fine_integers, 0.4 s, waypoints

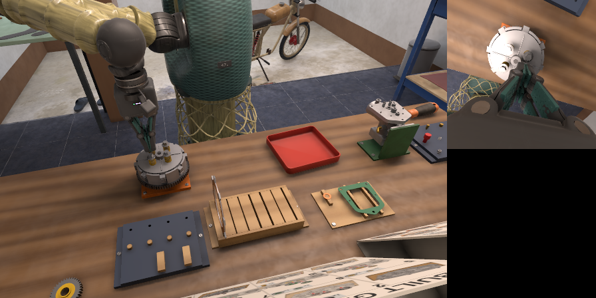R 706 -342 114, 0 0 -100, -2 -100 0, 0. Base. Camera 1266 -307 529, -73 19 -65, 29 96 -4
70608,-34233,11424,-31398,276,24,41,0,0,0

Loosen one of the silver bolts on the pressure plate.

70582,-34208,11379,-31358,-130,42,1500,14,1,0
